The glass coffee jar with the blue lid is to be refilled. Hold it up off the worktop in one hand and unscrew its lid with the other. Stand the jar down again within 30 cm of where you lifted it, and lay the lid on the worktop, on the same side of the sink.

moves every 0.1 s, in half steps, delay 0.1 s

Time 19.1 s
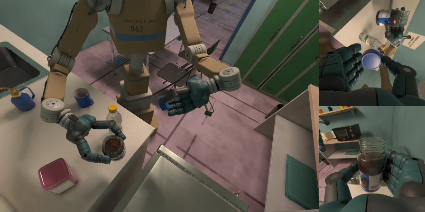C551 R474644306589520460457514411070t500450680i543546683m514546683r486546683l457546683e393632413 L528623355416553492453420463057t500542679i543459683m514459683r486459683l457459683e568608440

R433568536488492496500 L480550562482516544500
R437558532486492498500 L478550562483512542500
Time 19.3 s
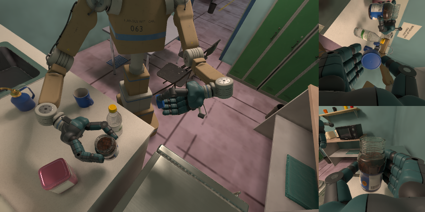C551 R465652310591517462460510409070t500450680i543546683m514546683r486546683l457546683e390633417 L525629361408538495464411472057t500542679i543459683m514459683r486459683l457459683e568617445

R444552529488494500500 L480546560483508540500
R450542526488496500500 L481542556483506538500
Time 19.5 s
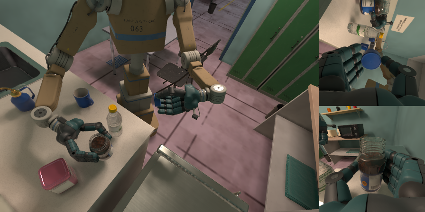C551 R458659312592515464463506407070t500450680i543546683m514546683r486546683l457546683e388634419 L523634367403524496478405480057t500542679i543459683m514459683r486459683l457459683e567625450

R460534525490496501500 L485536551484502534500
R467528522490498503500 L486532547486500528500
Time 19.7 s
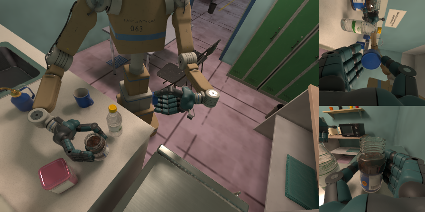C551 R453664315592513464464502407070t500450680i543546683m514546683r486546683l457546683e387634420 L520639373401510496491401487057t500542679i543459683m514459683r486459684l457459683e565631456

R476518517492498501500 L486526543489500525500
R482512514494500501500 L489520539489500521500
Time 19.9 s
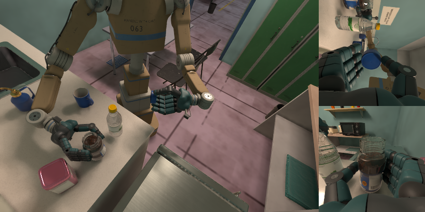C551 R449668316593512464464498407070t500450680i543546683m514546683r486546683l457546683e387634420 L519642377400500495501400492057t500542679i543459683m514459683r486459684l457459683e563637460

R493506509 L491516535490500517500
R499502506 L494512530492500513500
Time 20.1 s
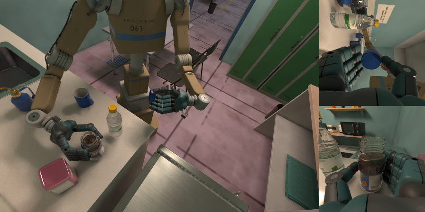C551 R447670317593512464464496407070t500450680i543546683m514546683r486546683l457546683e387634421 L518644380400492495508400496057t500542679i543459683m514459683r486459683l457459683e561640464

R504496502 L496506518
hold
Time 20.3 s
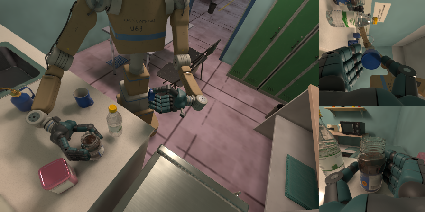C551 R447670317593512464464496407070t500450680i543546683m514546683r486546683l457546683e387634421 L517646383401488495512401498057t500542679i543459683m514459683r486459684l457459683e560642466

R501492504500498500500 L501494504500502500500
hold
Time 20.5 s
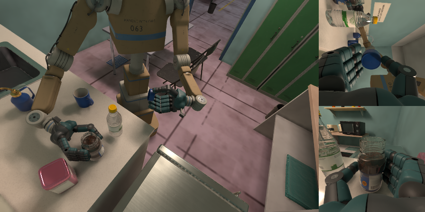C551 R447671317593512464465496407070t500450680i543546683m514546683r486546683l457546683e388634420 L517646383401488496512401498057t500542679i543459683m514459683r486459684l457459683e560642466

hold
R501494504
